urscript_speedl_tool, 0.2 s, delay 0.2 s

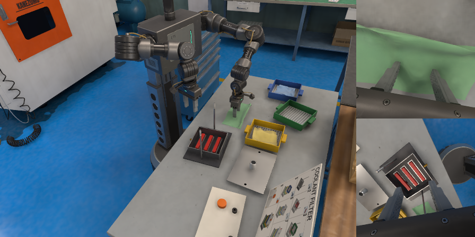R -7 748 976, 0 100 0, -68 0 73, 50. L 276 1027 1247, 0 100 0, -49 0 -87, 59. Base. Camera 1041, -6 64 77, 100 9 0

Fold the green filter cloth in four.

speedl(in_tool([0.000, 0.000, 0.000, 0.00, 0.00, 0.00]), a=5) # right
rq_move(139) # right
speedl(in_tool([0.003, 0.000, 0.001, 0.00, 0.00, 0.00]), a=5) # left
rq_move(139) # left
set_base([0.000, 0.000, 0.00])
